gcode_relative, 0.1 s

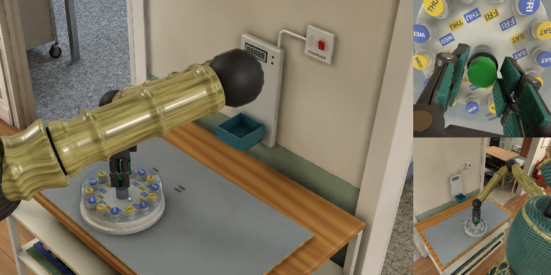R 576 -64 125, 0 0 -100, 78 62 0, 41. Base. Camera -396 -1066 1243, 66 48 -58, 60 -80 2

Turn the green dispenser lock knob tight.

G91 G1 X-0.1 Y0.4 Z0.2 A0.0 B0.0 C1.9 S41.1
